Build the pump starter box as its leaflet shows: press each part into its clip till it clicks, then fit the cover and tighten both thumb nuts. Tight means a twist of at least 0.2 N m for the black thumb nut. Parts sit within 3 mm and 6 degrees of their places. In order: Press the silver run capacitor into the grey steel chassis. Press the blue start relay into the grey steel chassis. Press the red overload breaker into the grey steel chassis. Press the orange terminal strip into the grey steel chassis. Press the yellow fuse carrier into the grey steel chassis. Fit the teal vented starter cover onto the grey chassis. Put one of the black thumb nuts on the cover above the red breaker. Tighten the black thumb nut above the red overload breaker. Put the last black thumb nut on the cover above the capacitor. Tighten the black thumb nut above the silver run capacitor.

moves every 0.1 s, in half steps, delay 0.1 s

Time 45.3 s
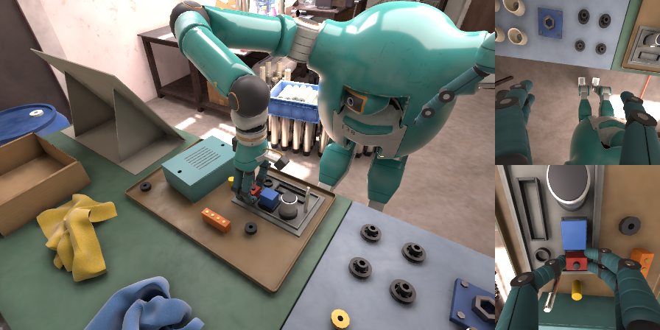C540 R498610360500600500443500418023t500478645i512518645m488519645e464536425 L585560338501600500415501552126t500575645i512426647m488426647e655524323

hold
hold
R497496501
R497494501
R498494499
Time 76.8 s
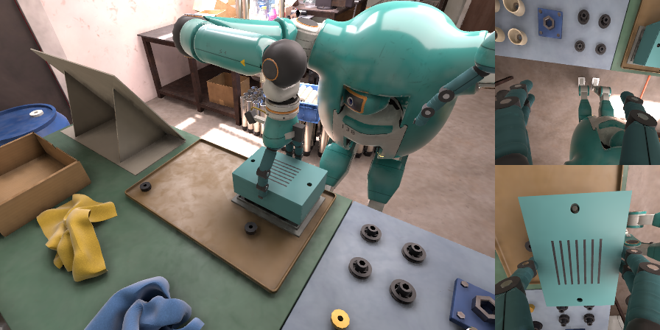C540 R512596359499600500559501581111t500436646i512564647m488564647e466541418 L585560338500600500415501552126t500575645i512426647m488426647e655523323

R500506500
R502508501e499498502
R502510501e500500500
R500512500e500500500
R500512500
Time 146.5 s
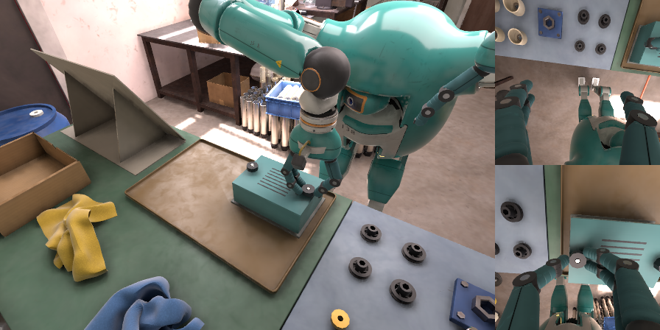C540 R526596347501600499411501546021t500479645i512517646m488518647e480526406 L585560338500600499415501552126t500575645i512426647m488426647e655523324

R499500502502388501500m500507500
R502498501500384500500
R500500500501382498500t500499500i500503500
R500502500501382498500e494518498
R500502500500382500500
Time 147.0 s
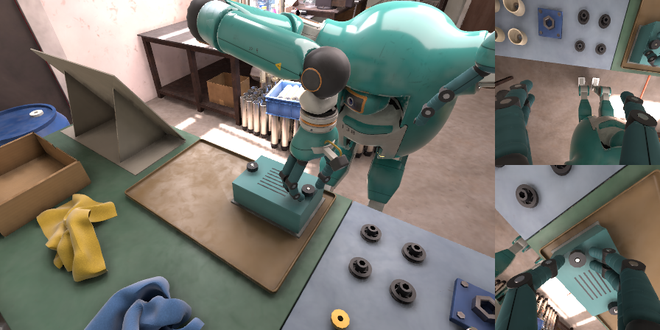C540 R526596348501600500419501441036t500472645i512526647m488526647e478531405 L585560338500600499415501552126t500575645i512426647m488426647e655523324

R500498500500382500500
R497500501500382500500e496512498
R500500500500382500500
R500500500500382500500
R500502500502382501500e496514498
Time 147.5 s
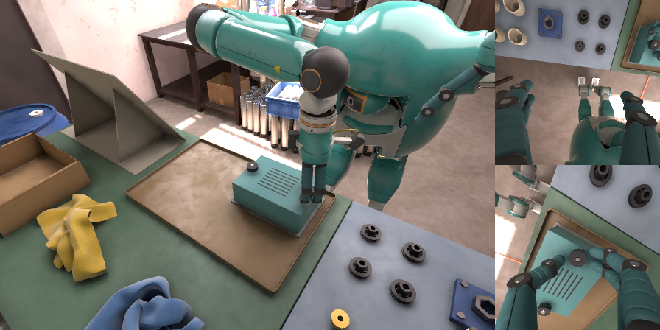C540 R526596348500600500505500400037t500472645i512526647m488526647e477534405 L585559338500600499415501552126t500575645i512426647m488426647e655523324

R498500499500382500500
R498500499500382500500
R500500500500384500500e499512497
R501500498502382501500
R501500498502382501500
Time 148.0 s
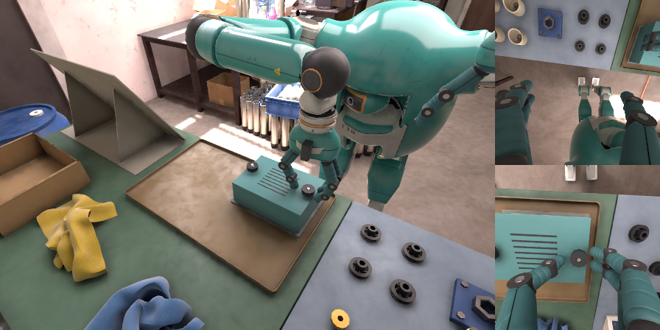C540 R526596348500600500595500469037t500472645i512526647m488526647e477539404 L585560338501600500415501552126t500575645i512426647m488426647e655523324

R501500498501382498500e498510499
R498500499501384498500
R498500499500384500500
R503500499500384500500e498506499
R503500499500382500500
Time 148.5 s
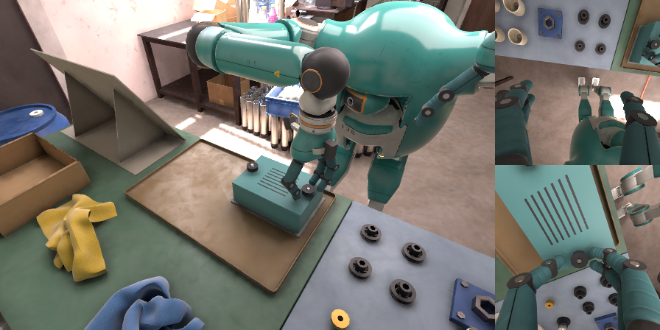C540 R526596347500600500578500562037t500472645i512526647m488526647e476542403 L585560338500600499415501552126t500575645i512426647m488426647e655523324

R500500500500382500500
R500502500500382500500
R503500499500382500500e501504498
R503500499500390500500
R502498501500430500500
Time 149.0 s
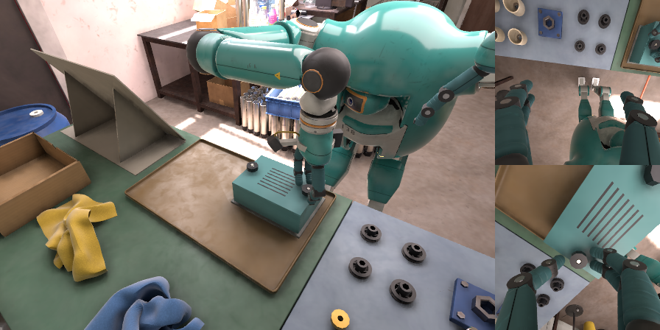C540 R526596347500600500470500595037t500472645i512526647m488526647e476545403 L585560338500600499415501552126t500575645i512426647m488426647e655523324

hold
R500500500500496500500
hold
Rt500504500i500496500m500496500
Rt500505500i500495500m500495500
Rt500505500m500495500
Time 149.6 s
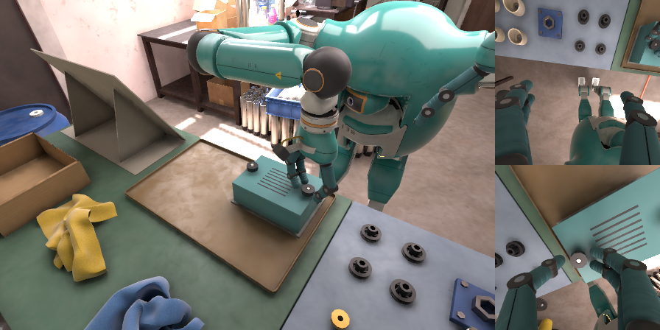C540 R526596347500600499451500587034t500474645i512525647m488525647e476545403 L585560338500600500415501552126t500575645i512426647m488426647e655523324

Rt500505500i500495500m500495500
Rt500505500i500495500m500495500
Rt500504499i500497499m500497499
Rt500514495i500489497m500489497
Rt500520491i500485494m500484494
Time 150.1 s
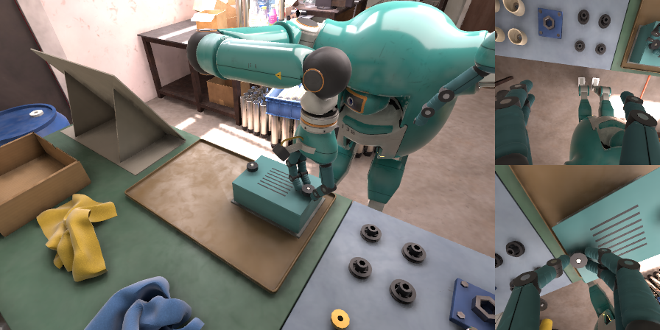C540 R526596347500600500451500587021t500480645i512518646m488519647e476545403 L585560338500600500415501552126t500575645i512426647m488426647e655523324

R500500500500508500500t500518492i500487495
R500500500500550500500t500516493i500489496m500486495
R498500499500594500500t500515494i500490497
R498500499500614500500t500514495i500491498m500487496e502486501
R500500500500618500500t500513495m500488496
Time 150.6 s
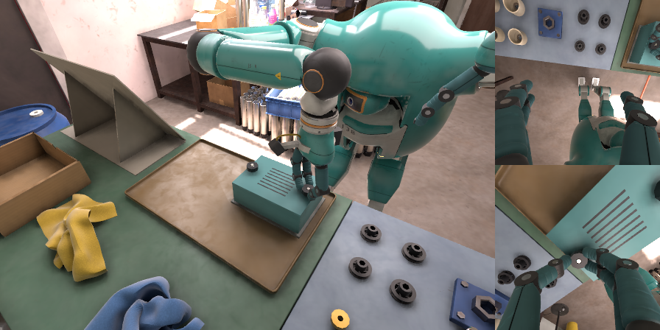C540 R526596347500600500485500599017t500483644i512515645m488518646e476545403 L585560338500600499415501552126t500575645i512426647m488426647e655523324

R500500500499618502500i500492497
R500500500499618502500t500511496i500493497m500489496e499488502
R500500500498618499500t500510497i500494498m500490497
R500500500498618499500t500509497m500491497
R500500500500620500500t500509497i500495498e500486504
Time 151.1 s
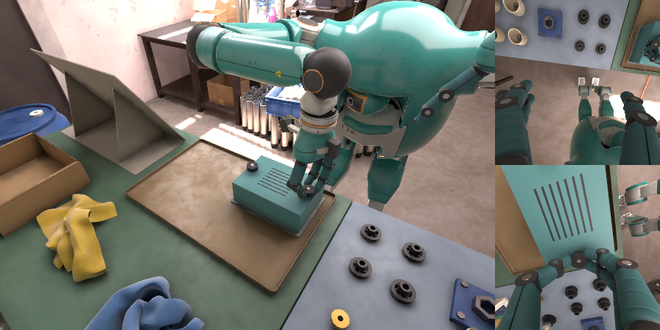C540 R526596348500600500587500549017t500483645i512516646m488518646e476542403 L585560338500600499415501552126t500575645i512426647m488426647e655523324

R500500500500620500500t500508497m500492498
R498500499499620502500
R499500497499618502500t500507497i500496499m500493498e504486500
R501500498500620500500
R498500499498618499500e504484502
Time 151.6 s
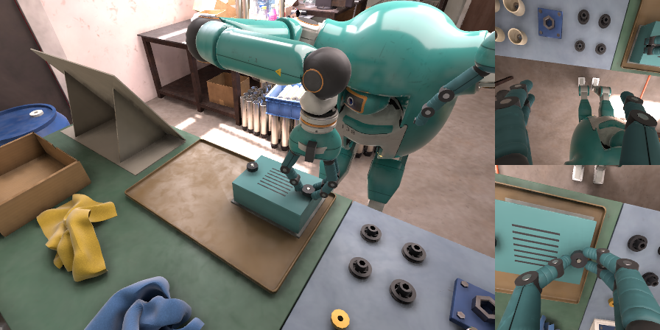C540 R526596348499600501588501453018t500482645i512516646m488518647e477538404 L585560338500600499415501552126t500575645i512426647m488426647e655523324

R498500499499620502500
R499500497499620502500t500508497
R499500497500620500500t500509497i500495498e504486502
R498500499500618500500m500493498
R498500499499618502500e506480502
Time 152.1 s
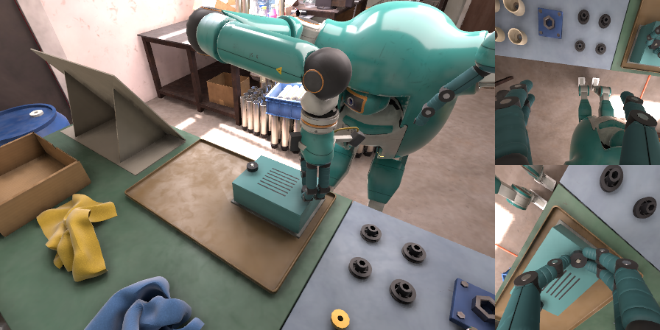C540 R526596348500600501486501401018t500482645i512515646m488517646e478534404 L585560338500600500415501552126t500575645i512426647m488426647e655523324

R498500499499620502500
R498500499500618500500
R496500498500618500500e505480504
R496500498499620502500
R498500499499620502500
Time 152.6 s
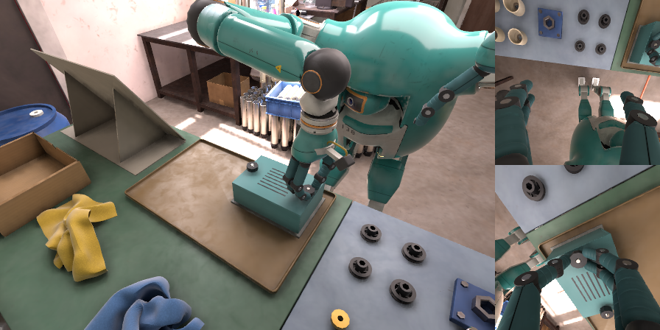C540 R527596348501600501409501458018t500482645i512515645m488517646e479530405 L585560338500600500415501552126t500575645i512426647m488426647e655523324

R498502499499618502500e507478505
R498500499500612500500t500509497i500497499
R497500501500570500500
R497500501500526500500
hold
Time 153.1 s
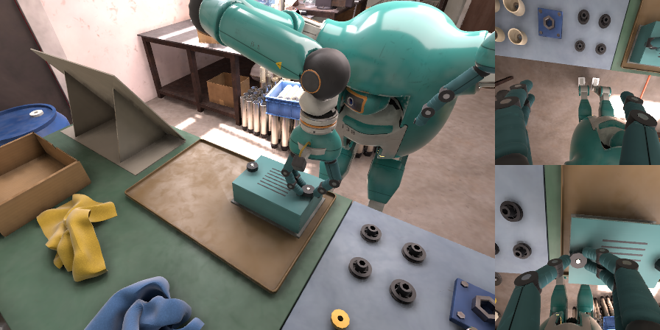C540 R526596347501600500414501551018t500482645i512515645m488517646e480526406 L585560338500600500415501552126t500575645i512426647m488426647e655523324

hold
R498500499499496502500t500506498i500498499m500495498
R498500499499494502500t500502500i500499500m500498500
R499500502500492500500t500499500i500501500m500501500
R499500502500484500500t500498500i500502500m500502500
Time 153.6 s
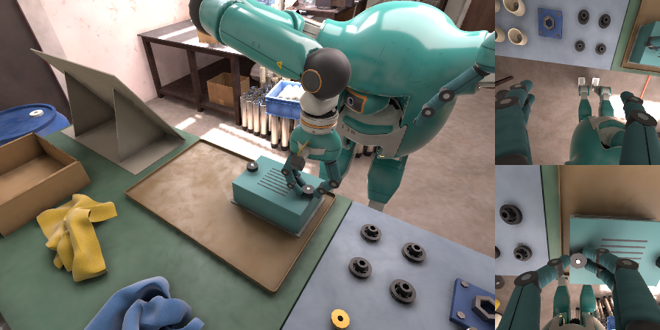C540 R526596347500600500414500551018t500481645i512515645m488517647e481526405 L585560338500600499415501552126t500575645i512426647m488426647e655523324

R500502500500448500500t500497500i500504500m500504500
R500502500500408500500t500496500i500505500m500505500e494514500
R499502502502390501500t500493500i500508501m500507500
R499498502500388500500
R500500500501386498500t500497500i500505501e494516498
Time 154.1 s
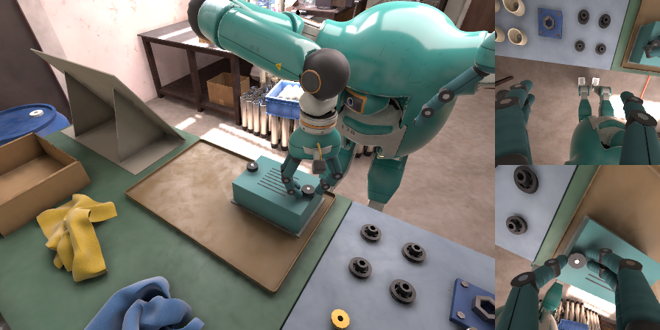C540 R526596347500600500400500494029t500476646i512521646m488523647e479529405 L585560338500600500415501552126t500575645i512426647m488426647e655523324

R500500500501388498500i500503500m500502500
R500500500500386500500i500502500
R499500502500388500500e496512498
R499500502500388500500
R500500500500386500500
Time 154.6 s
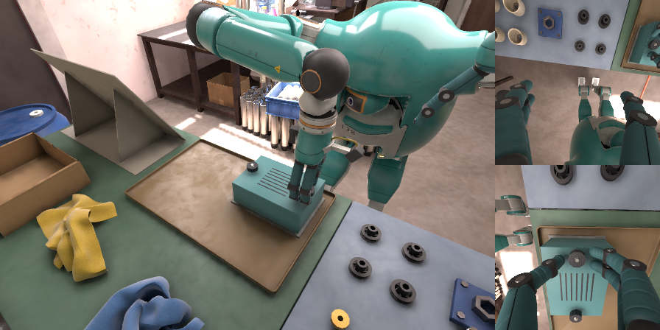C540 R526596348500600500466500406037t500472646i512526646m488526647e478534405 L585560338500600499415501552126t500575645i512426647m488426647e655523324

R500502500502388501500
R500500500502388501500e499510497
R500500500500388500500
R498500499500386500500
R498500499501386498500e499512497
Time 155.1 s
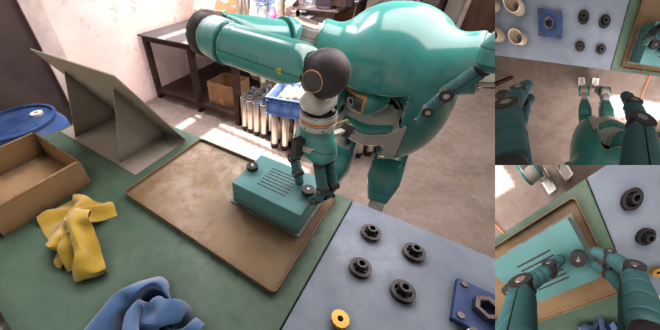C540 R526596348499600500565500424037t500472646i512526646m488526647e477538404 L585560338500600500415501552126t500575645i512426647m488426647e655523324

R501500498501388498500
R501500498500388500500
R501500498500388500500e498508499
R500500500500388500500
R500500500500388500500
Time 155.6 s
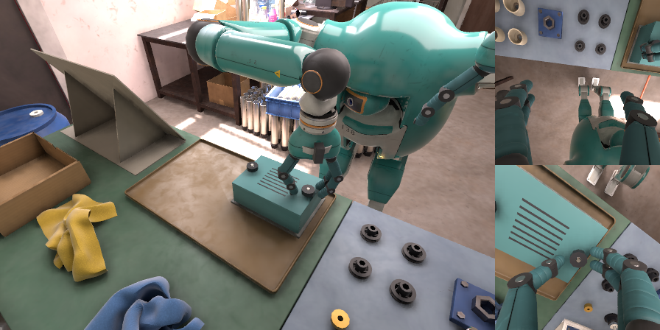C540 R526596347500600500598500520037t500472646i512526646m488526647e476541404 L585559338500600499415501552126t500575645i512426647m488426647e655523324

R500502500500388500500e499512497
R501500498500388500500
R501500498500386500500
R501500498500386500500e501504498
R500500500500388500500
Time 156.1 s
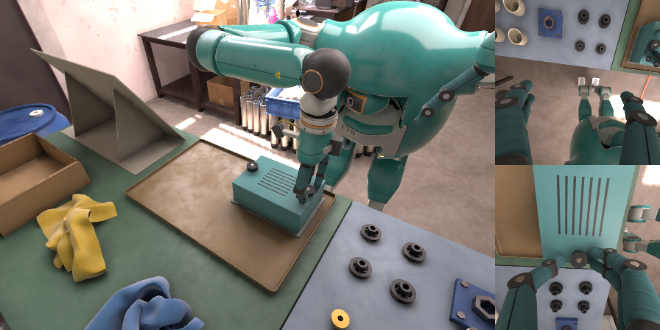C540 R526596347500600500531500595037t500472646i512526646m488526647e476544403 L585560338500600500415501552126t500575645i512426647m488426647e655523324

R502500501500396500500
R502500501500434500500
R500500500500476500500
R500500500500496500500
hold
